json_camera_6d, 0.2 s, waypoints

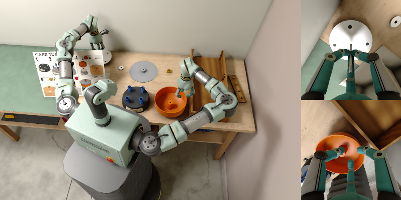R 194 -37 1343, 2 56 83, 14 82 -56, 36, tips 0 -26 147, 23 13 146, -22 13 146. L -362 -352 1608, 1 56 83, 92 33 -23, 5, tips 0 11 147, 10 -5 147, -8 -4 147. Base. Camera 1238, -2 -56 -83
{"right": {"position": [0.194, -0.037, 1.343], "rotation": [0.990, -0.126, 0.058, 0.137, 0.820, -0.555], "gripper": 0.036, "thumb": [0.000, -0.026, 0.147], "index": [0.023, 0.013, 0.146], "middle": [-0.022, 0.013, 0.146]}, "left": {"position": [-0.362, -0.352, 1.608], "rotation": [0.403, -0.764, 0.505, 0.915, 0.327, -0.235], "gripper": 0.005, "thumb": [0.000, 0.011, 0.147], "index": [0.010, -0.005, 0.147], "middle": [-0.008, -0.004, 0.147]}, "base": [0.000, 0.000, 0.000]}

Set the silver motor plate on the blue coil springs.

{"right": {"position": [0.194, -0.038, 1.343], "rotation": [0.990, -0.125, 0.059, 0.137, 0.821, -0.555], "gripper": 0.037, "thumb": [0.000, -0.026, 0.147], "index": [0.024, 0.014, 0.147], "middle": [-0.023, 0.013, 0.146]}, "left": {"position": [-0.351, -0.364, 1.583], "rotation": [0.428, -0.755, 0.496, 0.904, 0.348, -0.250], "gripper": 0.000, "thumb": [0.000, 0.002, 0.142], "index": [-0.002, 0.001, 0.141], "middle": [0.002, 0.001, 0.141]}, "base": [0.000, 0.000, 0.000]}
